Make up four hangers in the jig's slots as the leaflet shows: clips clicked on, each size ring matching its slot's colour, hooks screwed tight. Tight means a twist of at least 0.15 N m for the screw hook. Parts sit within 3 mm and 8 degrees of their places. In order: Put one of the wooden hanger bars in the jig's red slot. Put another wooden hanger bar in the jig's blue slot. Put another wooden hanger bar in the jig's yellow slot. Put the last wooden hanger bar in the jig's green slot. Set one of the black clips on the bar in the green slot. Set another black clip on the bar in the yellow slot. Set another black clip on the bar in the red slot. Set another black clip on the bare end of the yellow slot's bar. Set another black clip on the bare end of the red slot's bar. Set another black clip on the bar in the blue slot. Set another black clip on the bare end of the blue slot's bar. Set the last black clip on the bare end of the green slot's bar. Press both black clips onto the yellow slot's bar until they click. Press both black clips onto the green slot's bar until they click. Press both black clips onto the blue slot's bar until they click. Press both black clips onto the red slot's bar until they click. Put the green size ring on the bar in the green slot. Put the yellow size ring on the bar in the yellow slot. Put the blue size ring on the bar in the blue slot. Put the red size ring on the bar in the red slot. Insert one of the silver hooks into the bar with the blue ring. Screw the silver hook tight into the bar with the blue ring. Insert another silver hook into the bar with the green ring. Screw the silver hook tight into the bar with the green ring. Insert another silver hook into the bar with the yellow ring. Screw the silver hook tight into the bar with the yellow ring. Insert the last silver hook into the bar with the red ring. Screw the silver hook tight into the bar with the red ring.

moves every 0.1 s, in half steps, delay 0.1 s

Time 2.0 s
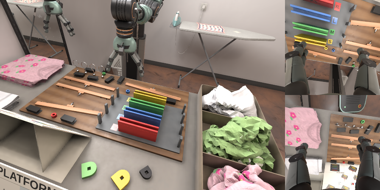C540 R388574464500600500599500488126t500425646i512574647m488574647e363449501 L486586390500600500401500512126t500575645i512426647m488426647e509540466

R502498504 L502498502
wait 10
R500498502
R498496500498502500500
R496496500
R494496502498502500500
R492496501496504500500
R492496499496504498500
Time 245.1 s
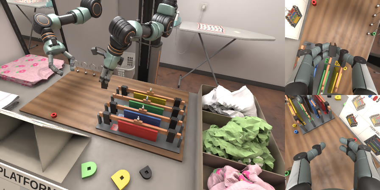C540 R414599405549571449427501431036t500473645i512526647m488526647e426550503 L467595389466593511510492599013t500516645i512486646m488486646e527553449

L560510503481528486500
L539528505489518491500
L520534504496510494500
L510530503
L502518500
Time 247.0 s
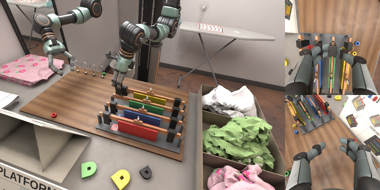C540 R414599405549571449427500431036t500473645i512526647m488526647e427550503 L479603389476597504529503596013t500516645i512486646m488486646e535556454

L502508504
L500504502
L500506502
L500512502
L502520502
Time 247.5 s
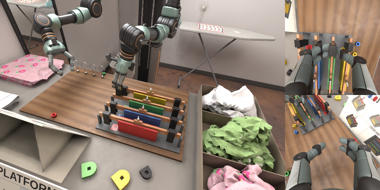C540 R414599405549571449427500431036t500473645i512526647m488526647e427550503 L479605389476597503527503596013t500516645i512486646m488486646e535556455

L502524502
L502532502
L502540502
L500540502
L500534502
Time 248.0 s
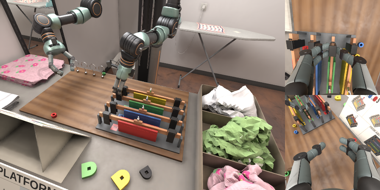C540 R414599405549571449427500431036t500473645i512526647m488526647e427550503 L479613389476597504527503596013t500516645i512486646m488486646e535556455

L500522502
L500512502
L500504502
L502502502
hold
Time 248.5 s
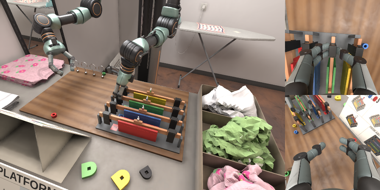C540 R414599405549571449427500431036t500473645i512526647m488526647e427550503 L479619389476597503527503596013t500516645i512486646m488486646e535556455

hold
hold
R505500510500498502500t500504500i500495500m500495500 Lt500488495i500510496m500510496
R508500519502496504500 Lt500499500i500501500m500501500
R513502533505494508500t500504500i500495500m500494500 Lt500501500i500499500m500499500
R517504543505492510500t500504500i500495500m500494500 L500496502t500502500i500497500m500497500
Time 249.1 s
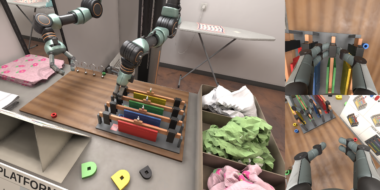C540 R415599407549572450428500430030t500476645i512523647m488523647e428550504 L479620389476597503527503596014t500516645i512485647m488485647e535556455

R520506555507488511500t500504500i500495500m500495500 L500490502t500503500i500496500m500496500
R521506564509486513500t500504500i500495500m500494500 L500482502t500505500i500495500m500495500
R522502574509486513500t500504501i500494500m500494500 L500472502t500504500
R521500581511486515500t500504501i500494500m500494500 L500464506
R519498581511488515500t500505500i500494500m500494500 L502456520502504502500
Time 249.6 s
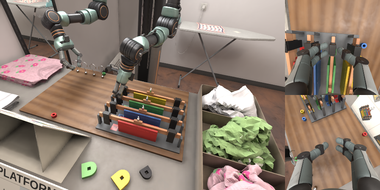C540 R420601422545580460436497423017t500481645i512516647m488515647e435555514 L479616389476597503527503596025t500522645i512479647m488479647e535556455

R519494581513490515500t500506500i500494500m500494500 L501456538504508506500
R517490581513490513500t500506500i500494500m500494500 L501460562507514509500
R514488575511492511500t500506500i500494500m500494500 L505466584511520511500t500496500i500505500m500505500
R512488569511494511500t500506500 L507464592511522511500i500506500m500506500
R511488557511496509500t500502499i500498499m500498499 L509464590509522513500t500495500
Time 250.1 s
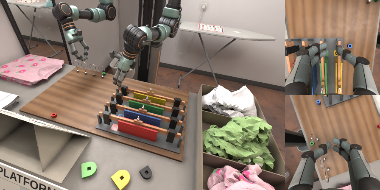C540 R424599446535590474445498417000t500490646i512506647m488506647e447558529 L479605405470595512539500592023t500521645i512480647m488480647e539558467

R508490548509496507500t500507496i500494497m500494497 L508466576507520511500t500495500i500506499m500506499
R507490538506498505500t500515492i500488494m500488494 L509472559507516509500t500496500i500506499m500506499
R504492524504498504500t500522488i500483491m500483491 L507480540504510506500t500496500i500505500m500506500
R503496516t500515492i500488494m500488494 L504488526502508504500t500496500i500505500m500505500
R501498508502500502500t500507496i500493497m500494497 L501494512502504502500t500495500i500504500m500505500
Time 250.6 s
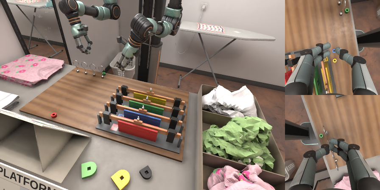C540 R426597457531593480447500415000t500497643i512501645m488501645e451559534 L481597421465591521552500586009t500514645i512489647m488489647e542559476

R500498504t500500499i500499500m500499500 Lt500495500i500505500m500505500
R502498502500500500500t500498501i500501501m500501501 L502498502t500495500i500505500m500505500
R502498502t500499500m500501500 Lt500495500i500504500
Lt500498499i500502499m500502499
Lt500491496i500507497m500508497
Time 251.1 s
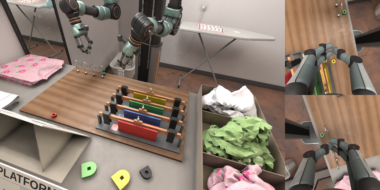C540 R426597457530593481447500415000t500494644i512503646m488503646e451559534 L481597422464591523553499585000t500508645i512494647m488495647e542559476

Rt500501500 Lt500483491i500514493m500514493 B502507505
Rm500499500 Lt500478487i500518491m500518491 B505519514
Lt500485492i500512494m500512494 B508533523
Lt500492496i500506497m500507497 B510544530
Lt500500499i500501500m500501500 B512553536
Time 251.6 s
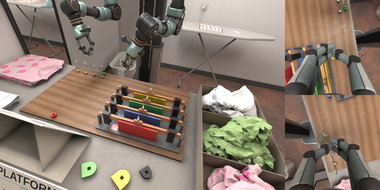C540 R435597447532593482451500413000t500494644i512503646m488503646e460558520 L492596415464591520548500588000t500503643i512499645m488499645e555559469

Lt500502501i500498501m500499501 B513557540
Ri500499500 Lt500501500m500499500 B514559541
B513557540
Rt500501500 B511551536
Ri500499499 B510542531
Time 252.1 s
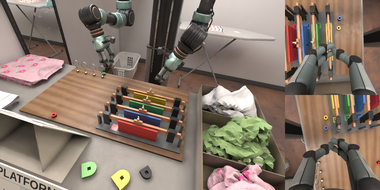C540 R468597418533593487463500407000t500494644i512503646m488503646e478559498 L529597393461591516536499593000t500505644i512497646m488497646e579559458

B508532523
Li500501500 B504518513
Lm500501500
hold
hold
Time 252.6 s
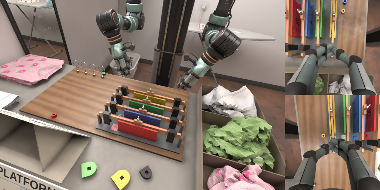C540 R487597405534594490470500405000t500494645i512503646m488503646e490559486 L550597385459590513529499596000t500505644i512497646m488497646e594559453

hold
hold
hold
Lt500499500
hold
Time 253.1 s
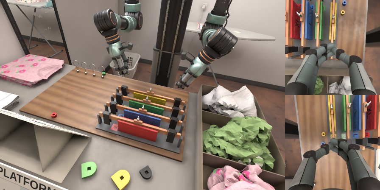C540 R486597405534593489470500405000t500494645i512503646m488503646e490559485 L548597385460591513529499596000t500506644i512497646m488497646e594559453

hold
Lm500501499
R500504502 L500504502
R502518500 L502518500
R502532498 L504534500
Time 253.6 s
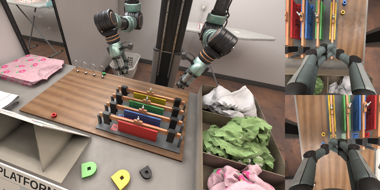C540 R485597406534593489470500405000t500494645i512503646m488503646e490559486 L548597386460591513529499596000t500505644i512497646m488497646e594559453

R500544500500498500500 L504544502498500500500t500499500
R500546502 L502544504
R500536504 L502536504
R500520502 L502522504
R500508502
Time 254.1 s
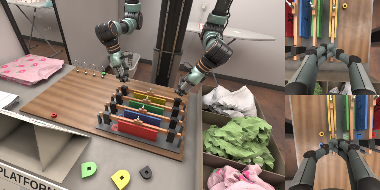C540 R485608405534593490471500404000t500494645i512503646m488503646e490559487 L548608386460591512529500596000t500505645i512497646m488497646e595559455

hold
hold
R502512502 L500512502
R504524502498500500500 L502524502
R504524502 L502524500i500501499
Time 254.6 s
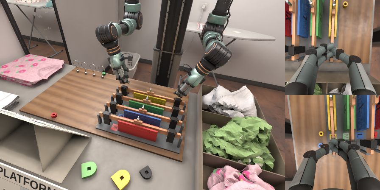C540 R486611405534593490471500404000t500494645i512503646m488503646e490559487 L549611386460591512529500596000t500505645i512497646m488497646e596559455

R502518500 L502518500
R500514498 L500516500
R498518500 L500518500
R498522500 L502522500502500500500
R498524502 L502524502t500498499i500501500m500499502
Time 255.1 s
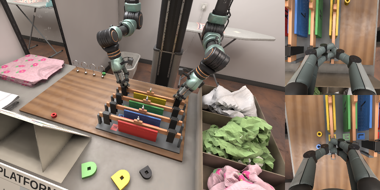C540 R486614404534593488471498404000t500494645i512503646m488500643e490558486 L548614385459591511529501596000t500506645i512497646m488500643e596559453

Lt500499499m500498503
Rt500510495i500493497m500498500
Rt500518490i500486493m500491497 Lm500496503
Rt500522487i500484491m500488495 L504520504m500496504
R498516504 L504518504
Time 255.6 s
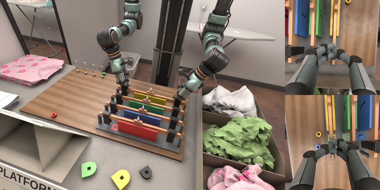C540 R486615404534593488471498404000t500495644i512501645m488498642e490559486 L548615385459590511529501596000t500507645i512497646m488501642e595559453

R498502502502500500500 L502504500t500495498i500503499m500498503
R498488496500500500500t500519489 L500488496500500500500t500486493i500510495m500505500
R497480486 L495480484t500478487i500516491m500512495
R494474474 L490476475m500514493
R487482459 L487482459
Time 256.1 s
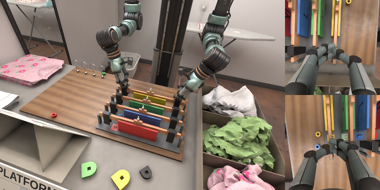C540 R485613402534593488471498404000t500497643i512500645m488499643e490559485 L548613383459591512529501596000t500504644i512499645m488500644e595559452

R480490445502500500500 L486490447502500500500t500481489
R480498449 L486498451
R487506461t500516491i500488494m500489495 L489506463t500484490i500512493m500511494
R494510480500500500500t500510494i500493496m500495497 L494510480500500498500t500491494i500507496m500506497
R498512496t500504498i500498499m500499500 L500512494t500497498i500502499m500501500
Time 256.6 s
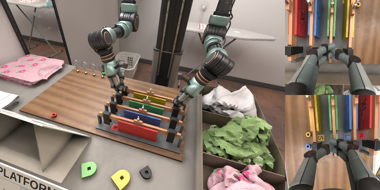C540 R481612389534593489471500404000t500497643i512500645m488499644e484558472 L544611370459590513529499596000t500503643i512500645m488501644e592558439

R500514502t500498500i500503501m500504502 L500514502t500503501i500497501m500496502
R500514502t500498500m500504502 L500516502t500502500
R500516498 L500516498
R500520498 L500522498m500496502
R500524498t500500499m500506503 L502524500m500495503
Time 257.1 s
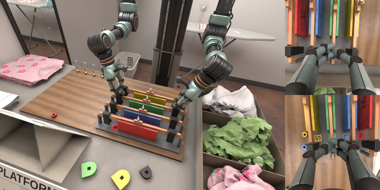C540 R481614388534593489471499404000t500493644i512502646m488498643e484557471 L543614369460591512529500596000t500507644i512497646m488501643e591557437

R500524500t500504498i500498499m500503503 L502524500t500500499m500493504
R498524500t500514493i500491495m500497500 L504524502
Rt500522488i500484491m500491496
Lt500491496i500506497m500498502
Lt500482491i500513493m500504499
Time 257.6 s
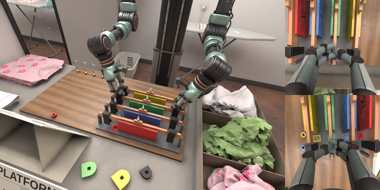C540 R481615387534593488471499404000t500495643i512500644m488496641e483557469 L543615368459591512529501596000t500508643i512497646m488503641e590557436

R498518504t500519490i500487493m500492498 L504518502t500478489i500516492m500508498
R500502500 L502502500
R500486494500500500500t500519490m500491497 L500486494500500500500i500513493
R497476484 L495476484m500509497
R495478484t500519489m500489495 L495476484t500482490m500510495
